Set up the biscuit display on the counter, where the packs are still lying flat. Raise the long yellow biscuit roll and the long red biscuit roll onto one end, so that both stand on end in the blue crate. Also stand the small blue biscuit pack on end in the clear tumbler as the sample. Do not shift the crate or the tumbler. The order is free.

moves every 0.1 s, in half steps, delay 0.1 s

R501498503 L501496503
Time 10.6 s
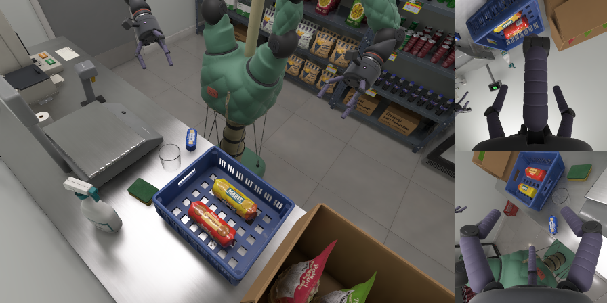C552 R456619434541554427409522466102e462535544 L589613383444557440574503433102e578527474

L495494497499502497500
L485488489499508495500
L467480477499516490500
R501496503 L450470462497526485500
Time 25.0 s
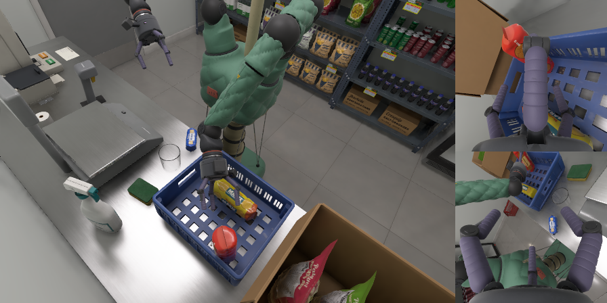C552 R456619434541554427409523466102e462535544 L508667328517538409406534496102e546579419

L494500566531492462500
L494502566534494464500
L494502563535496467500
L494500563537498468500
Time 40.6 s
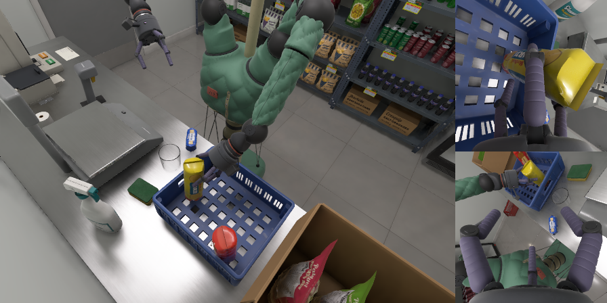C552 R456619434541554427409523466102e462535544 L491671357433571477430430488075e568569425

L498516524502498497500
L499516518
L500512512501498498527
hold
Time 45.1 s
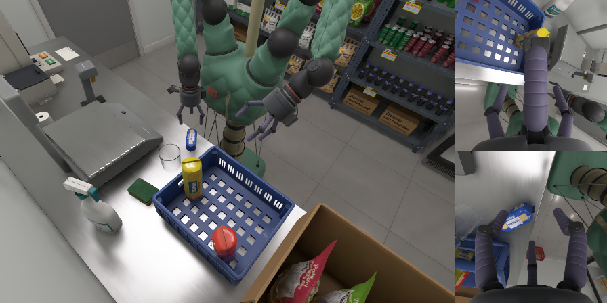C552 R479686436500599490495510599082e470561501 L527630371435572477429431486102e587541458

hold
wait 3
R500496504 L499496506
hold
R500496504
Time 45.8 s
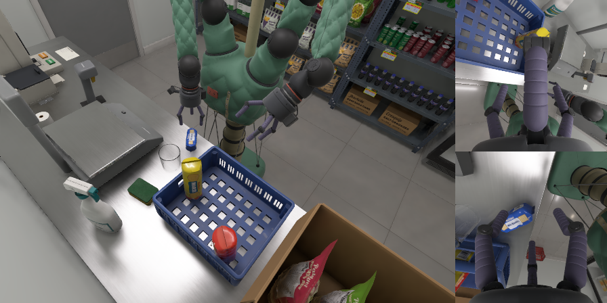C552 R479686436500599490496510599082e470561501 L527630371435572477429431486102e587541458

R500496504
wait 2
R500508504
R501524503
R501546503500502500500
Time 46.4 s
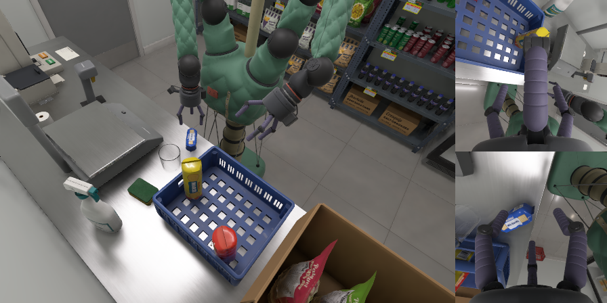C552 R479686436500599490495510599082e470561501 L527630372435572477429431486102e587541458

R500560500
R499560497
R501554498
R501538498
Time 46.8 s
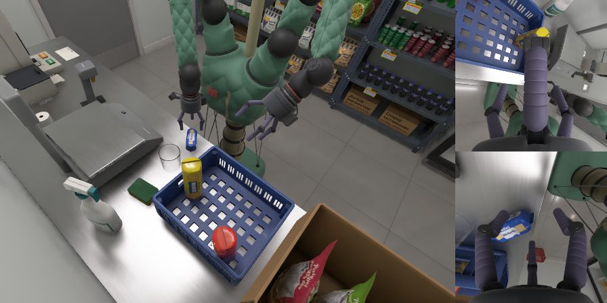C552 R479696436500600490496510599082e469567496 L527630371435572477429431486102e587541458

R500526500
R499512502
hold
hold
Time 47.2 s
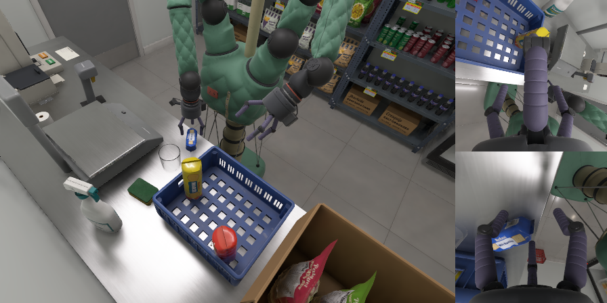C552 R479701435500599490496510599082e469571493 L527630372435572477429431486102e587541458

R501498503500500500460
R501498503500500500460
R501498503500500500460
hold
hold
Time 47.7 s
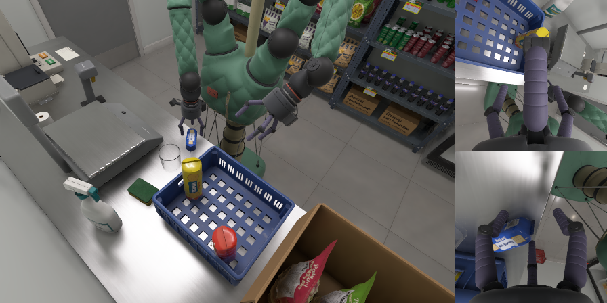C552 R479702435500599490496510599077e469571493 L527630371435572477429431486102e587541458

R498496503500500500464
hold
hold
R501498503
hold
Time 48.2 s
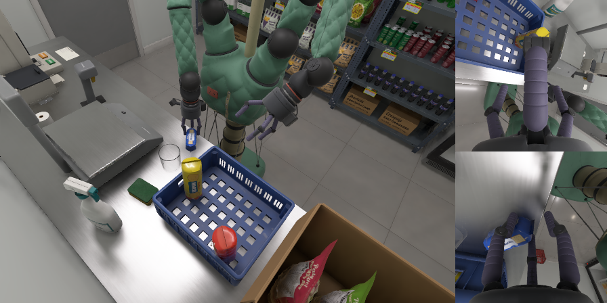C552 R479702435500599490497510599052e469571493 L527630372435572477429431486102e587541458

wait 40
R501496503
R501488503
R500478504
R498460503
R500448504
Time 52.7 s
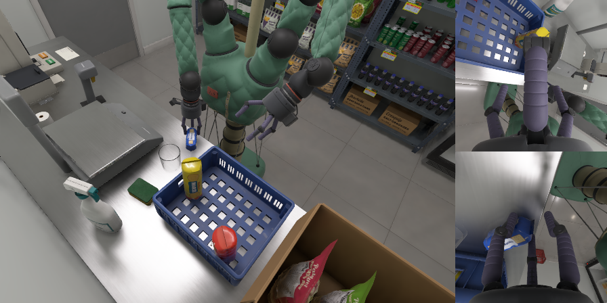C552 R479701435500600490496510599052e469570494 L527630371435572477429431486102e587541458

R500448504
R500460504
R500474504
hold
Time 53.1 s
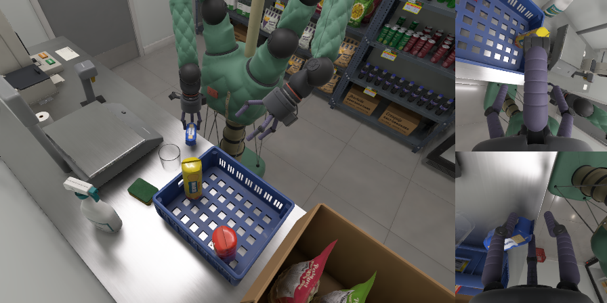C552 R479693436500599490496510599052e470565497 L527630372435572477429431486102e587541458

hold
R499496502
hold
hold
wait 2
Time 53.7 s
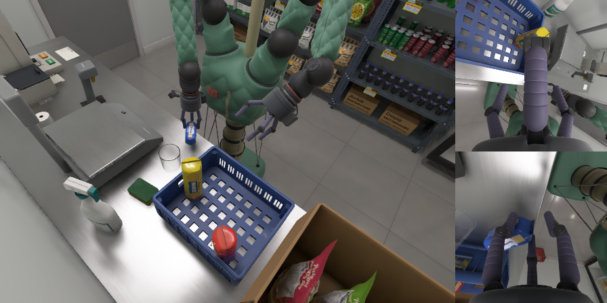C552 R479692436500600490496510599052e470564498 L527630372435572477429431486102e587541458

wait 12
R498490499501496503500
R498482496503492506500
R494468487507486516500
R491458483510480522500
R490448478515474527500
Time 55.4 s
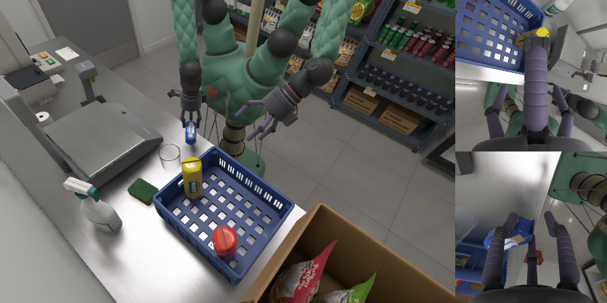C552 R478689434495600493491507599052e471563497 L527630372435572477429431486102e587541458

R489444475515470530500e534496480
R488440472517470531500
R487440474517470531500
R487440474519468532500
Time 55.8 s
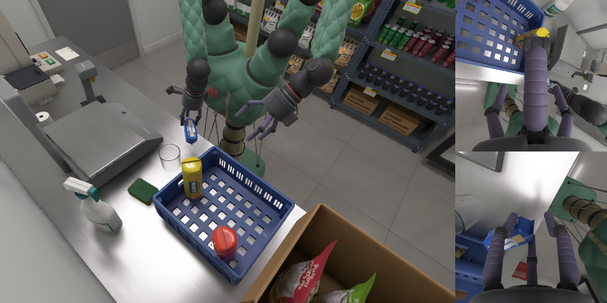C552 R476680429479598500474495596052e476562494 L527630371435572477429431486102e587541458

R486442471516468532500
R488446472516468532500
R488448472516470532500
R488454472517470531500
